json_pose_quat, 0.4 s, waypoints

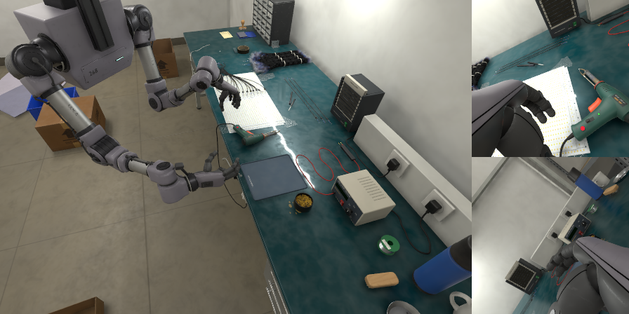R 618 -20 926, -10 99 3, 99 11 -8, 72, tips 15 4 124, 24 90 126, 5 91 125, -11 40 66, -27 38 59. L 438 295 885, 5 -16 -99, -46 -88 12, 58, tips 15 -10 124, 24 -83 125, 5 -83 125, -14 -83 122, -36 -83 109. Base. Camera 968 -539 1603, -35 59 -73, 86 51 0
{"right": {"position": [0.618, -0.020, 0.926], "rotation": [0.551, -0.487, -0.499, -0.457], "gripper": 0.072, "thumb": [0.015, 0.004, 0.124], "index": [0.024, 0.090, 0.126], "middle": [0.005, 0.091, 0.125], "ring": [-0.011, 0.040, 0.066], "little": [-0.027, 0.038, 0.059]}, "left": {"position": [0.438, 0.295, 0.885], "rotation": [0.072, 0.969, -0.234, 0.046], "gripper": 0.058, "thumb": [0.015, -0.010, 0.124], "index": [0.024, -0.083, 0.125], "middle": [0.005, -0.083, 0.125], "ring": [-0.014, -0.083, 0.122], "little": [-0.036, -0.083, 0.109]}, "base": [0.000, 0.000, 0.000]}

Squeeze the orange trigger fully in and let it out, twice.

{"done": true}
